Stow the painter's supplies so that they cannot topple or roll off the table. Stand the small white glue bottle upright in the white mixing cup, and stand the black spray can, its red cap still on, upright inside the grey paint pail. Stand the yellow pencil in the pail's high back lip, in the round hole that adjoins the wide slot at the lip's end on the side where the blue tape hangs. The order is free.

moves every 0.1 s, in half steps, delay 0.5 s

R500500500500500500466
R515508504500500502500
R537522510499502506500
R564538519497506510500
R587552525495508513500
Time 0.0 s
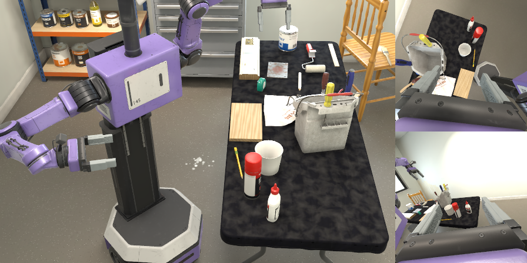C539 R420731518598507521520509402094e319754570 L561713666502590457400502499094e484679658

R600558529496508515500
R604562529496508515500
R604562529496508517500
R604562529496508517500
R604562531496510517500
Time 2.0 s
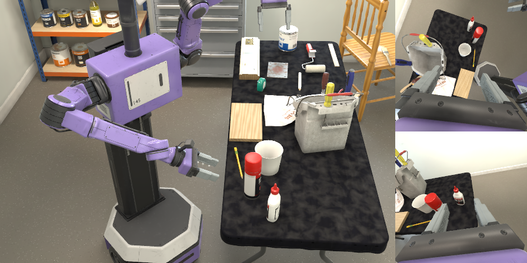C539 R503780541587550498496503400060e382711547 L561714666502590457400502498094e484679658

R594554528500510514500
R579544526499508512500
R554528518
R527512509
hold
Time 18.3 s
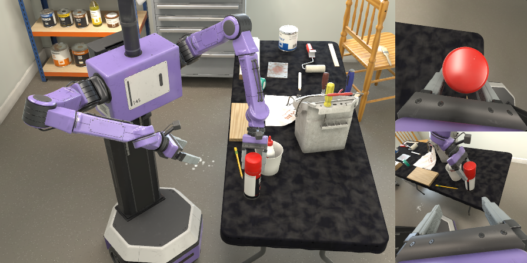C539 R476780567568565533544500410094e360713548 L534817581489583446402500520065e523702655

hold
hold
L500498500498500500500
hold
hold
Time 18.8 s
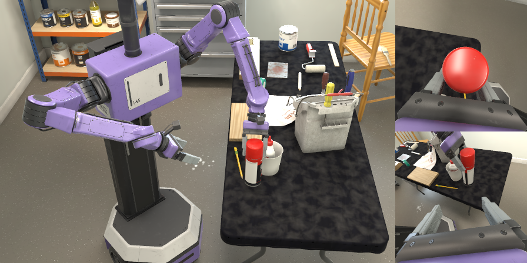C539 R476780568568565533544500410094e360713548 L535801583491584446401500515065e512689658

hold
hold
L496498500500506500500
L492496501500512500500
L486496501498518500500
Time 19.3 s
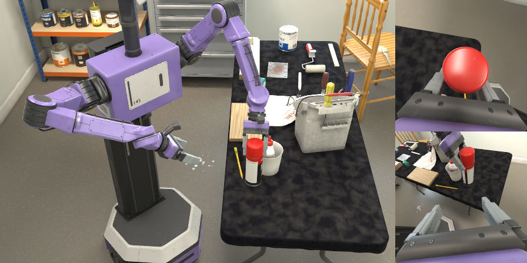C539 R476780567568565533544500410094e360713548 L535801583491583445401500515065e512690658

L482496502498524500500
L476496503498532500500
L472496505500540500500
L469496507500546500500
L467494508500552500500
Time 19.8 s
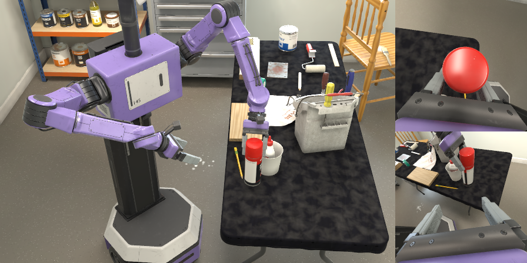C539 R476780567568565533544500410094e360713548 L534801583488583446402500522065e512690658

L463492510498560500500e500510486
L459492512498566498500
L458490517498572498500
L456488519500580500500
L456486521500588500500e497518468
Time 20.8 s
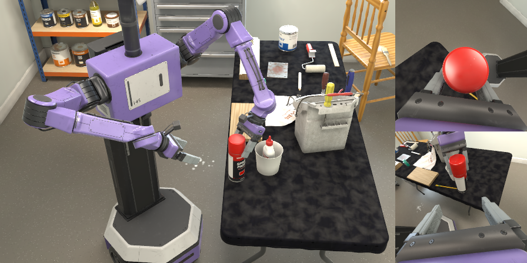C539 R476780567568565533544500410094e360713548 L518798588449583478460500592065e513695652

L491474543500664500500e433500455
L502476534500654500500e424486470
L511480527500640500500e422476484
L516482520502632500500e426470500
L522482516502630500500e431462515
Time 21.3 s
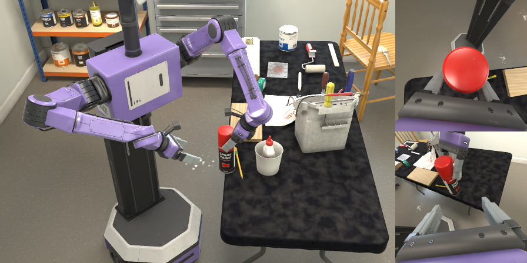C539 R476780567568565533544500410094e361713548 L510794598457584533561500579065e506698641

L525482509502632500500e441454532
L529482505502632500500e455448547
L528484503502628500500e474448559
L528484499502620502500e497452569
L528486497500610502500e520458574
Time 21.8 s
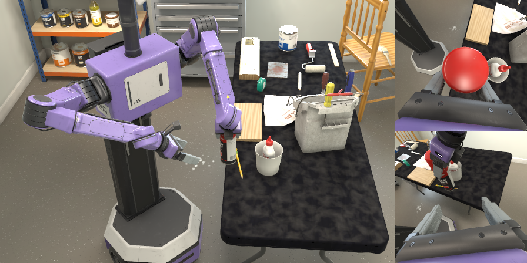C539 R476780567568565533544500410094e361714548 L512790603508584554599499486065e492694638

L526486495500600502500e541466578
L523486493500594500500e561476580
L523484493500588500500e582488586
L522486496500580500500e600502592
L522486498500570502500e611520593
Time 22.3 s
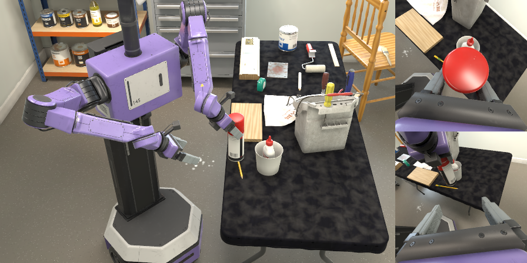C539 R476780567568565533544500410094e360713548 L519787604551583522540499408065e483683649

L520488498500560502500e610536591
L520488496500552500500e604548587
L518488496500546500500e595558582
L518488498500544500500e585566581
L518486498498542500500e575572580
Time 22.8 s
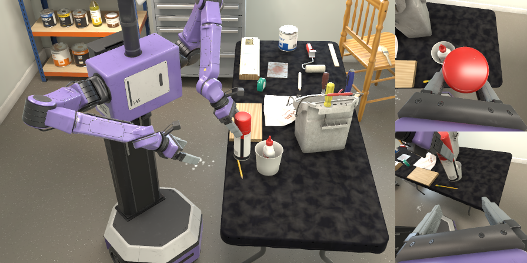C539 R476780567568565533544500410094e360713548 L525784602552583479463500407065e504679673

L520486500498540500500e565578578
L520486500498538500500e556582572
L520484500500536498500e547584565
L522484500500536498500e539584560
L522484500500534500500e530578553
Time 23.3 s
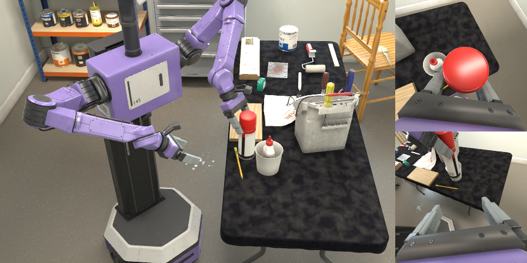C539 R476780567568565533544500410094e360713548 L529782601541584463433500426065e522689688

L522484502498534500500e519570546
L523484504498530500500e512560539
L521484504498528498500e507550531
L520484502500524498500e506542521
L518484502500522498500e504532518
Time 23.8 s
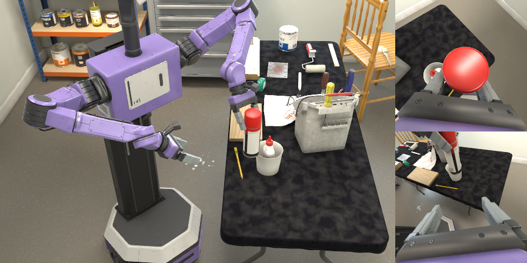C539 R476780567568565533544500410094e360713548 L534779601528583452414500449065e536708705

L518484502500520500500e503528514
L516486502498518500500
L515488504498514500500
L512488503498512498500
L510490503500510498500
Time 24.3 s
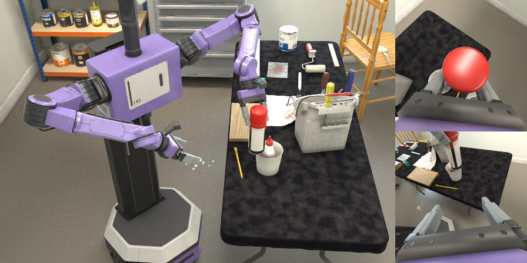C539 R476780567568565533544500410094e360714548 L540776602516583447405500470065e539721713

L506492501500508500500
L502494502
hold
hold
hold
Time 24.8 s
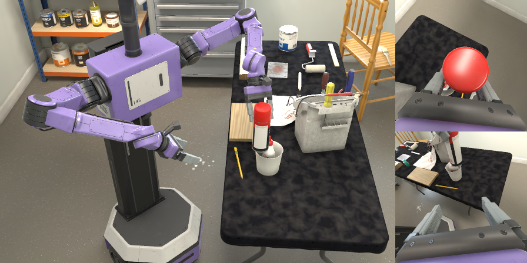C539 R476780567568565533544500410094e360713548 L544773602510583445402500483065e539726716

hold
L508480517500494498500
L518462536500488498500
L532440557498480500500
L540432572498476500500
L549428579498472500500
L553432583500472500500
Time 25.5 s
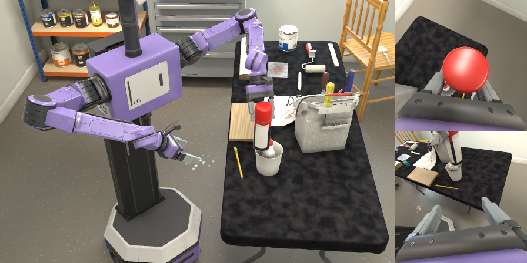C539 R476780567568565533544500410094e360713548 L544773602508583445401500485065e539726716

L559436582500470500500
Re498500500 L563440584500470500500e486540522
L570446585500470498500e488530519
L573454585500470500500
L579460582500470498500
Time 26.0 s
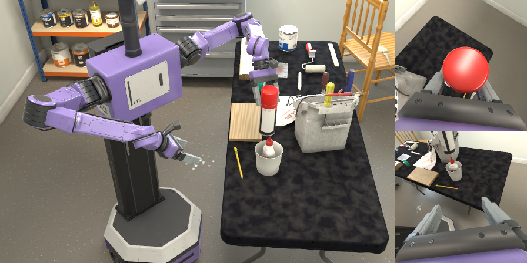C539 R476780567568565533544500410094e360714548 L552761615516583447404500471065e537736725

L585468579500470500500
L593478575500470500500
L600488570500470498500
L605500561500470498500
L608512553500470498500
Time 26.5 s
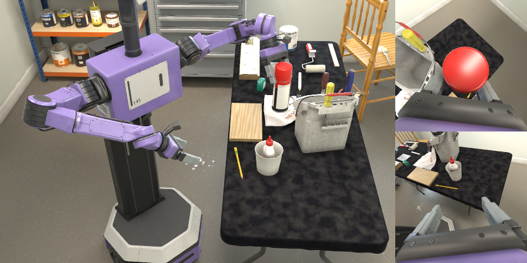C539 R476780567568565533544500410094e360714548 L569747636529583453415500447065e533746731

L609522541500470500500
L608530535500470498500
L608536529500472498500
L605536527500472498500
L593532522500476500500
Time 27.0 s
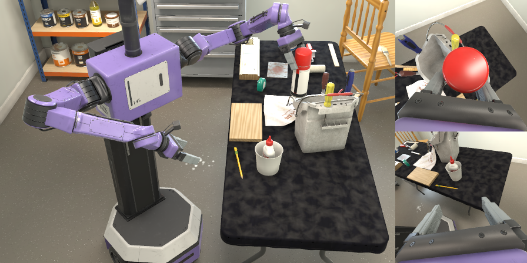C539 R476780567568565533544500410094e360713548 L591745652539583461430500429065e533746731

L572524518500480498500
L543512511500488498500
hold
hold
hold
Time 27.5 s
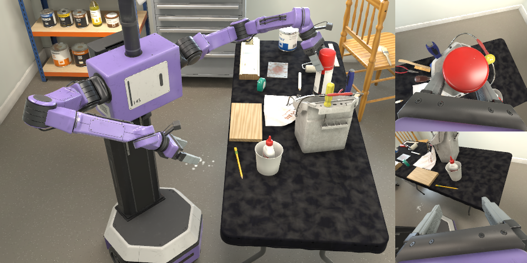C539 R476780567568565533544500410094e360713548 L614752658546583470446499416065e535742729

hold
hold
hold
hold
L496496498
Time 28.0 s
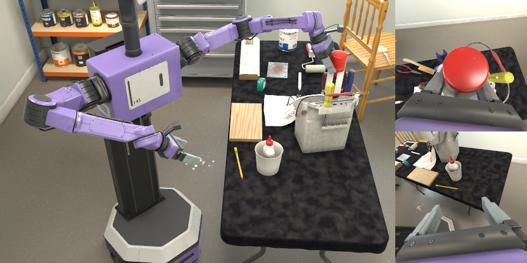C539 R476780567568565533544500410094e360713548 L624756661549583474454500411065e537738726

hold
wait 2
L498518500
L498542500
L498572500
L500586500
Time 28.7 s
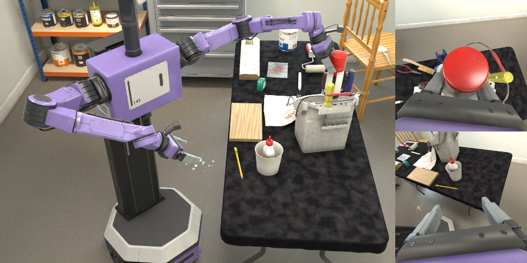C539 R476780567568565533544500410094e360713548 L624756660549583474454500411065e537738726

L498596500
L498598500
L498600502
L498598500
L498598500
L498598500
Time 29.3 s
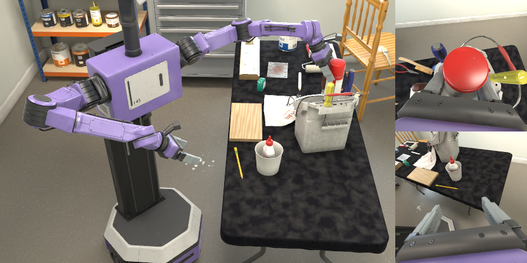C539 R476780567568565533544500410094e360713548 L625770660549583474454500411065e535744728

L498598502
L498594502
L498580502
L498560500
L498538500
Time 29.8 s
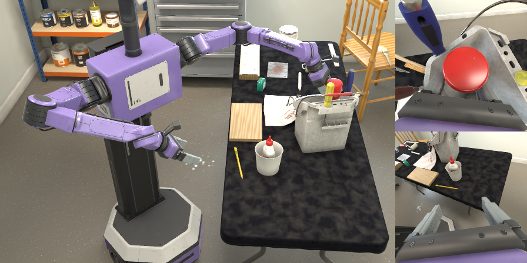C539 R476780567568565533544500410094e360713548 L625791660549583474454500411065e534747730

L498522500
hold
L498500500
hold
hold
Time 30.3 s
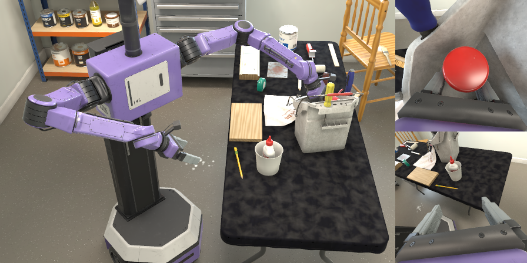C539 R476780567568565533544500410094e360713548 L625813660549583474453500411065e536745727

L500498500500500500517
hold
L498500500
hold
hold
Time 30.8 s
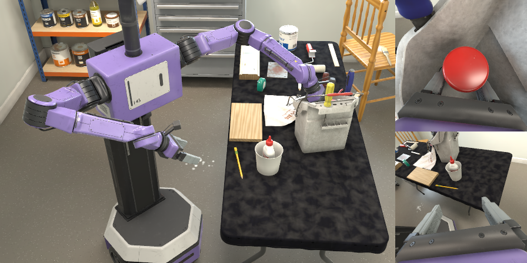C539 R476780567568565533544500410094e360713548 L625815660549583474454500411065e536745727

hold
hold
hold
L500478500
L500452500
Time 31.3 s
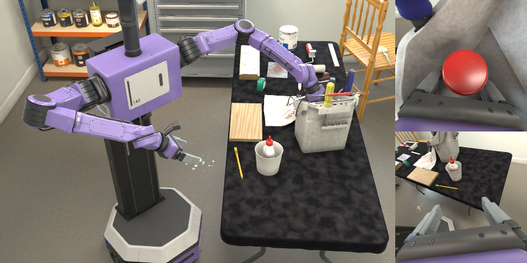C539 R476780567568565533544500410094e360713548 L625815660549583474454500411082e536745726

L500422500
L498406502
L498398500
L496396500
L482400500502504502500
L458408501504510504460
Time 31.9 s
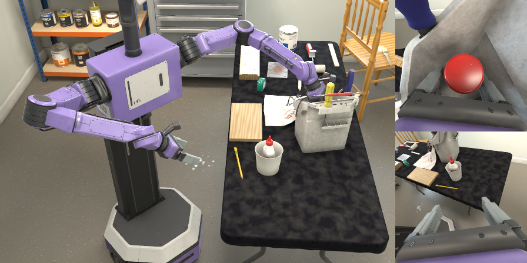C539 R476780567568565533544500410094e360713548 L625810660549583474454500411082e536746728

L424436502505518506460
L394464503507524507463
L376490503507530511500
L371504500507532511500
L371520494509532511500
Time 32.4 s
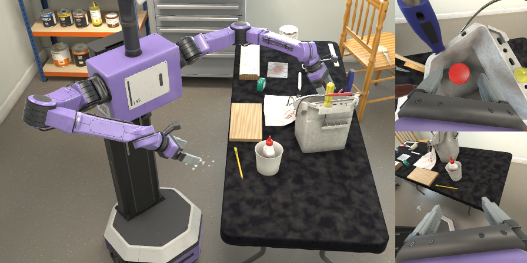C539 R476780567568565533544500410094e360714548 L623787660548583474452500412082e534748730

L372532488509532511500
L377546481511532513500
L383556478511534513500
L387566474511534511500
L390572472509532511500
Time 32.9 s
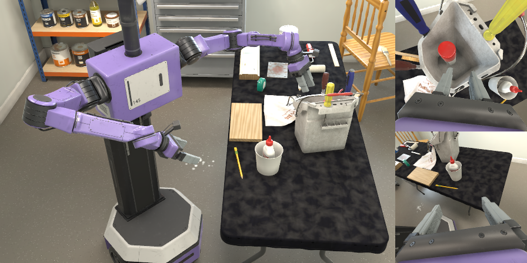C539 R476780567568565533544500410094e360714548 L597781661537587469435501424040e526759738

L392576469511532509500
L396580469511532509500
L400582469511532507500
L404582470511532507500e504498498
L404580470513532507500e515494492
